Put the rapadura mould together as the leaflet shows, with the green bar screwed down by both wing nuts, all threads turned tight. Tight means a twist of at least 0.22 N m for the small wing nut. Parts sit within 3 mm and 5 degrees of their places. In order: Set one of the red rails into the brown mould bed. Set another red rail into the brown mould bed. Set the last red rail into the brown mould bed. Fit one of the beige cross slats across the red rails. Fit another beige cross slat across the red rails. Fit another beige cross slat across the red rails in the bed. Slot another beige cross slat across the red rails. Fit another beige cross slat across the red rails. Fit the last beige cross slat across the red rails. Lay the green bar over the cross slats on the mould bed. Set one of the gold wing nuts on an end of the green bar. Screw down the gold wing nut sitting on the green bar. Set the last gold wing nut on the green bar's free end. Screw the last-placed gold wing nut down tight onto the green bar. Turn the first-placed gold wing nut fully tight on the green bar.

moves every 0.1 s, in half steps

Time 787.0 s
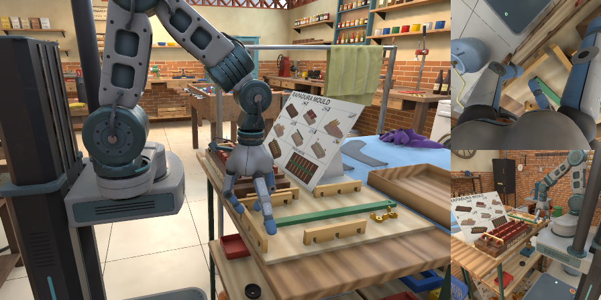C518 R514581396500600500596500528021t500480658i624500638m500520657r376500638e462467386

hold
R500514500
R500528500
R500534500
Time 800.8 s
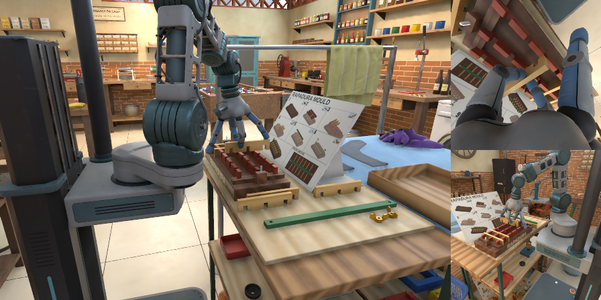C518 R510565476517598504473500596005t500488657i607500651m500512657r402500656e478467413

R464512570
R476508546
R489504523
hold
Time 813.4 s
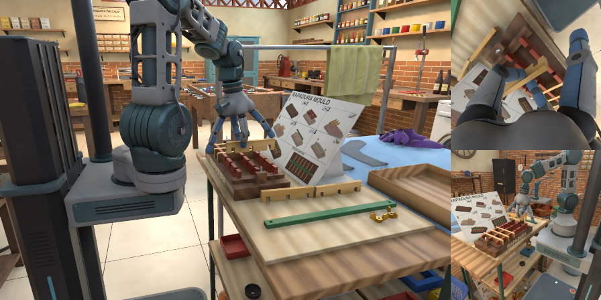C518 R512560458516599504473500596005t500488656i604500653m500512657r399500654e469466398

R478540590
R483532569i497500501
R490522546
R496510522i497500501m500478487
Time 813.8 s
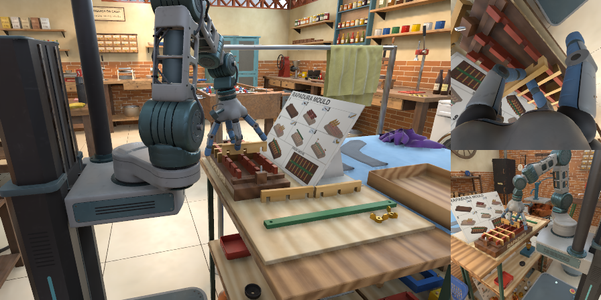C518 R509567473517598504473501596005t500488656i600500655m500512657r399500655e476467412

hold
hold
hold
hold
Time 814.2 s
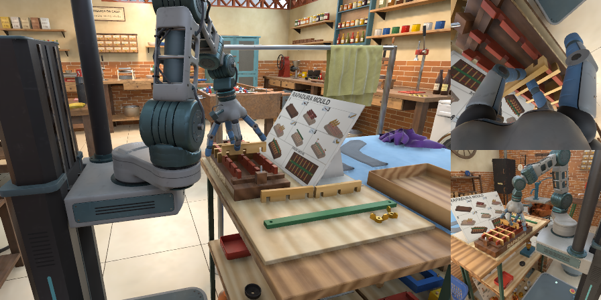C518 R508567474517598505473500596005t500488656i598500655m500512657r399500655e477468412

R500510500
R497520499502498499500
R499526498
R499526498
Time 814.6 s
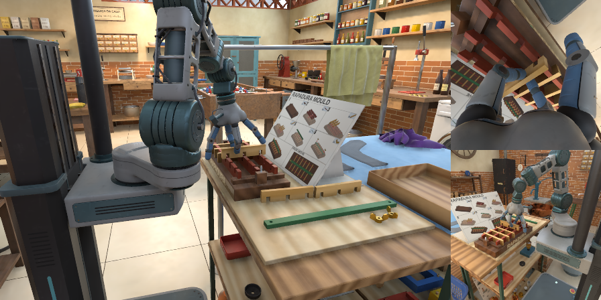C518 R508571474518598506472500596005t500488656i598500655m500512657r399500655e477468414

R500520500
R500514500
R500508500
R497504499
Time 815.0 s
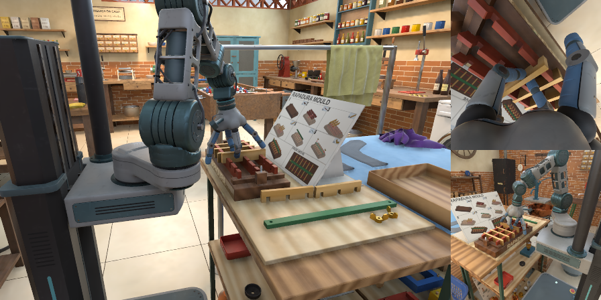C518 R508574474518598506472500596005t500488656i598500655m500512657r399500655e477469415

R497502499
R497502499
R500508500
R500514500
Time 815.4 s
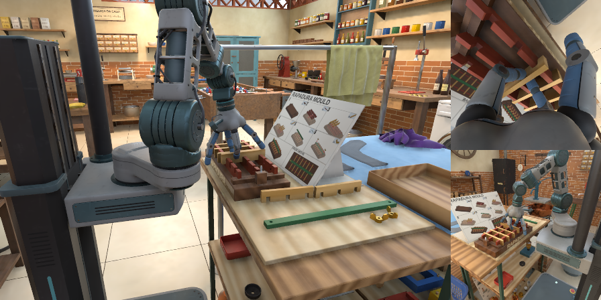C518 R508575474518598506472500596005t500488656i598500655m500512657r399500655e477469416

R501514502
R500512500
R500510500
R500508500
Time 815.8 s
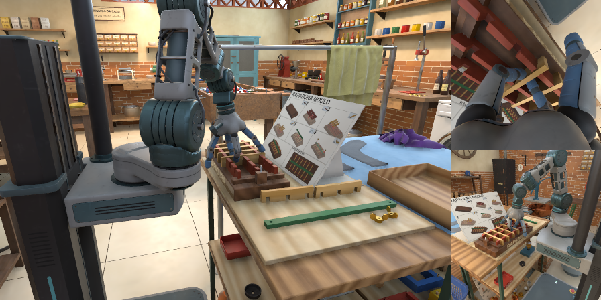C518 R508578474518598506472500596005t500488656i598500655m500512657r399500655e478469418

hold
hold
Rt500509495m500483490
Rt500503498m500494497
Rt500499500m500501500
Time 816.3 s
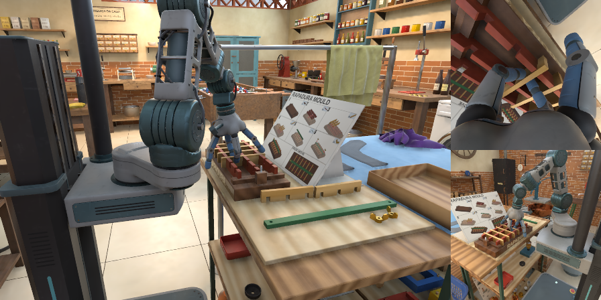C518 R508579474518598506472500596006t500487656i598500655m500512657r399500655e478469418

Rt500497500m500503500
Rt500496500m500505500
Rt500494501i512500493m500507500r489500493
Rt500496501i518500489m500505500r487500491
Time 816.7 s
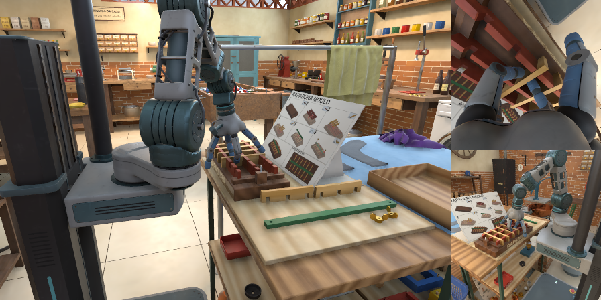C518 R508579474518598506472500596016t500482657i601500654m500517657r396500653e478469418

Ri518500489r486500491
R500496500i511500492r487500490
R499482498i509500493r490500492
R499466494i507500494
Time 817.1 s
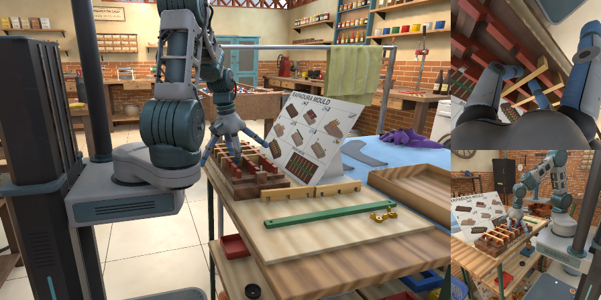C518 R508577474518598506472500596021t500480657i619500642m500520657r380500641e478469417

R517454476498502501500r497500497
R539452458498504501500r498500498
R559462443
R569476433501504502500
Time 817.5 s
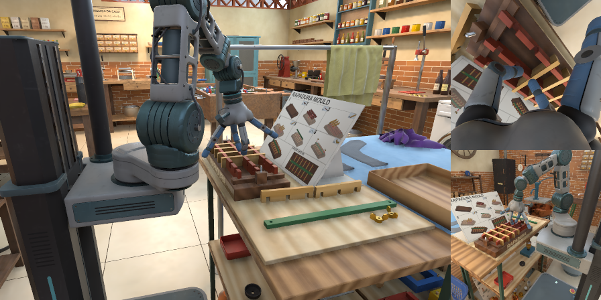C518 R515568466517598505473500596021t500480657i624500638m500520657r376500639e476467408

R575482431499506503500
R577482430498506501500
R576480432498506501500
R575482431500506500500
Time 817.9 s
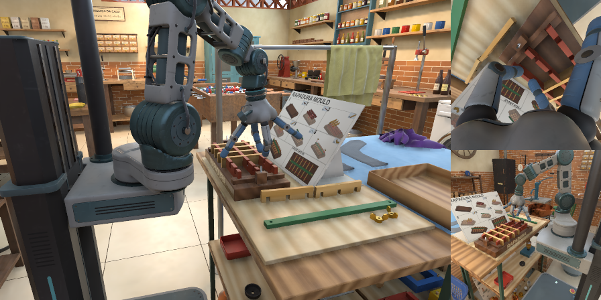C518 R530564451516599504477500597021t500480657i624500638m500520657r376500638e476467402

R576486432500506500500
R574494433498506501500
R571520441
R565546451499504498500
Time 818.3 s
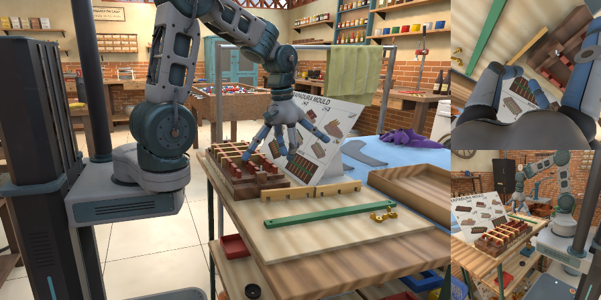C518 R546564437515599503480500598021t500480657i624500638m500520657r376500638e481468401

R546570472
R526578489499502498500e546524519
R513566500e532526515
R507546501e522518512
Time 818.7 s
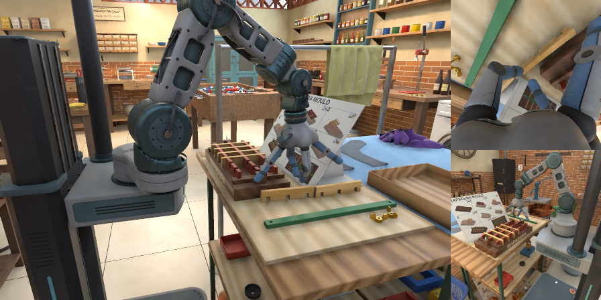C518 R553578433515599503482500598021t500480657i624500638m500520657r376500638e491473404

R502524504
hold
R498500501
hold
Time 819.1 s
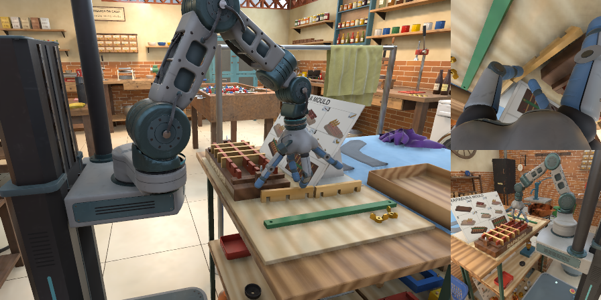C518 R554581433515599503482500598021t500480657i624500638m500520657r376500638e492473405

R500502500
R503516501
R505528502
R505532502
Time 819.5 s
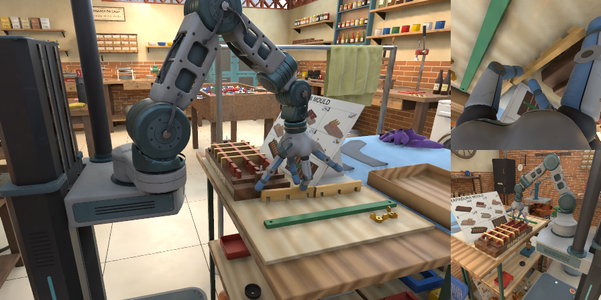C518 R554584433515599503482500598021t500480657i624500638m500520657r376500638e494475406

R503528501
R503516501
hold
R500500500
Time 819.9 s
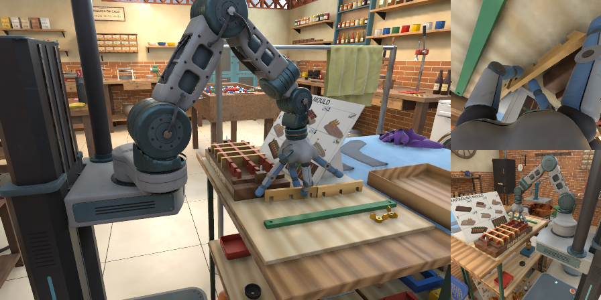C518 R555588433515599503482500598021t500480657i625500637m500520657r376500638e497476407

Rt500505500m500496500
hold
Rt500505500m500495500
Rt500505500m500495500
